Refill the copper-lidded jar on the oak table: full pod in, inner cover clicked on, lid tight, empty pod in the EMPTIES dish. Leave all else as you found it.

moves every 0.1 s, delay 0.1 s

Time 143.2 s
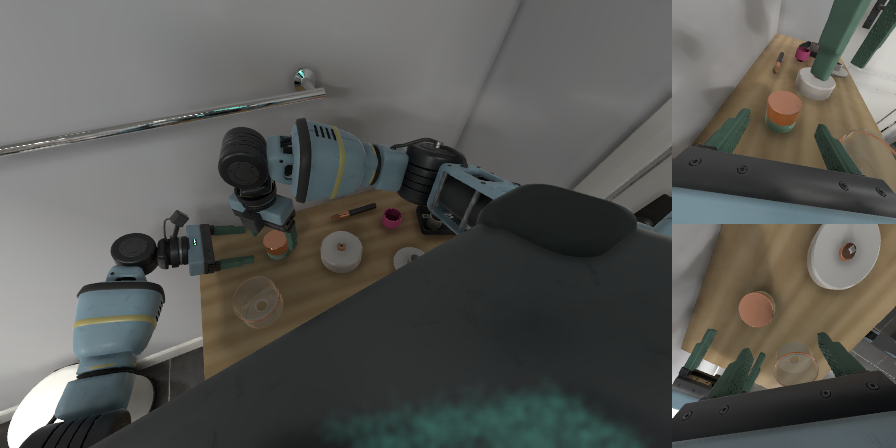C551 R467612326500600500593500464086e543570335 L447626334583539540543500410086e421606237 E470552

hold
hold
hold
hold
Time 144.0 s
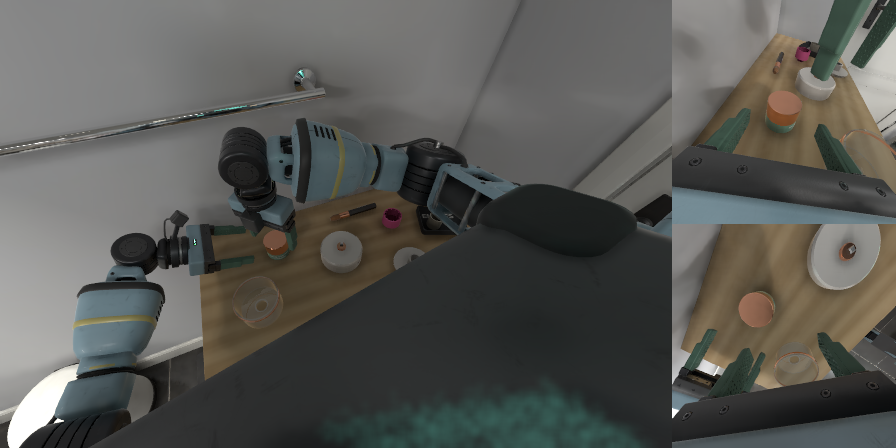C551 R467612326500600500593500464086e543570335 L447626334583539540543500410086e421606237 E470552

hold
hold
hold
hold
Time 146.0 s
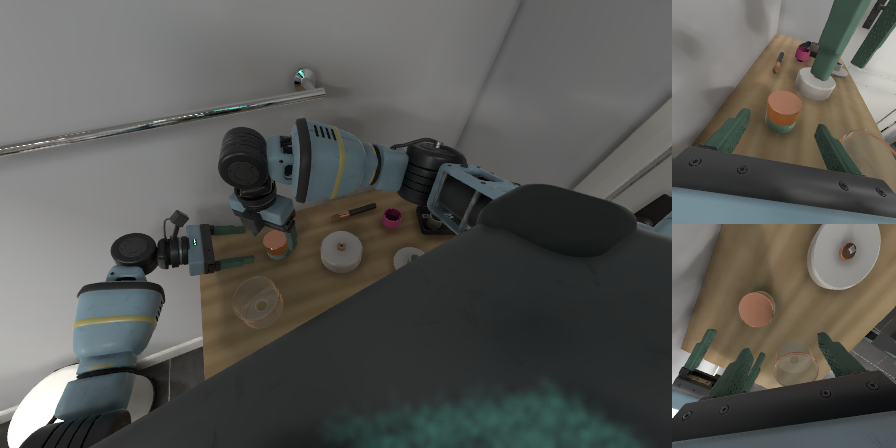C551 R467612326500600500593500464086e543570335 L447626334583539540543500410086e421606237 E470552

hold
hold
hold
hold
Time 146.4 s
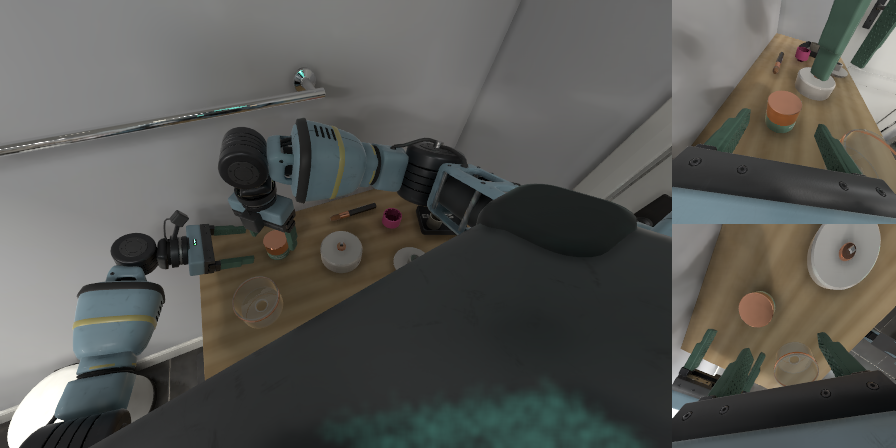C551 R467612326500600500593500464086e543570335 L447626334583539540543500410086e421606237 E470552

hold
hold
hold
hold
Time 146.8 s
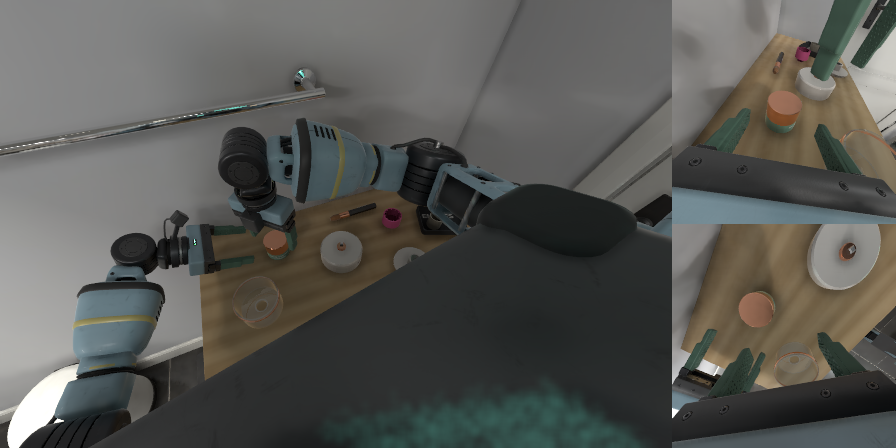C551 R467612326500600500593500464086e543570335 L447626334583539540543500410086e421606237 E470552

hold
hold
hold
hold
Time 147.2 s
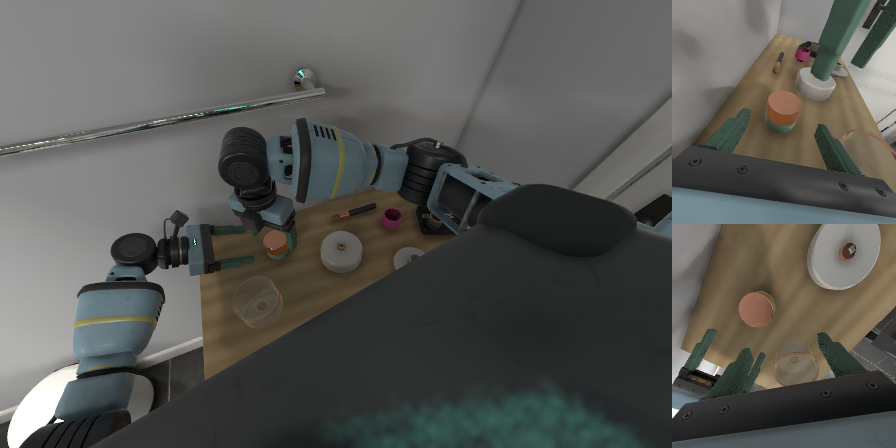C551 R467612326500600500593500464086e543570335 L447626334583539540543500410086e421606237 E470552

hold
hold
hold
hold
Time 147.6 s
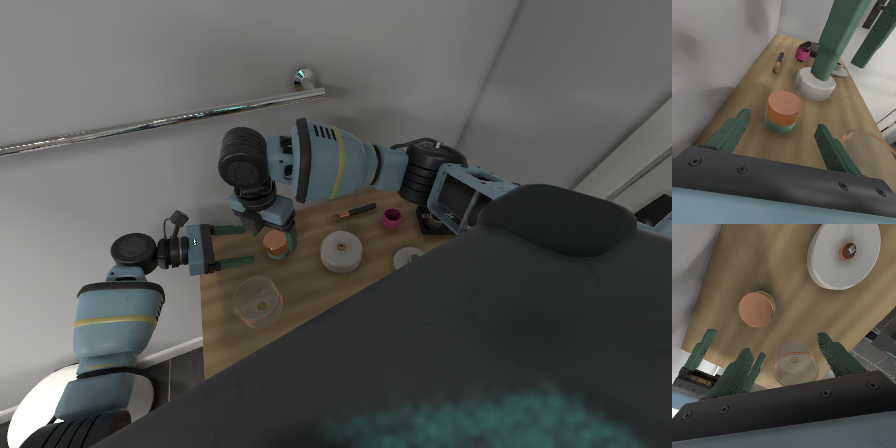C551 R467612326500600500593500464086e543570335 L447626334583539540543500410086e421606237 E470552

done
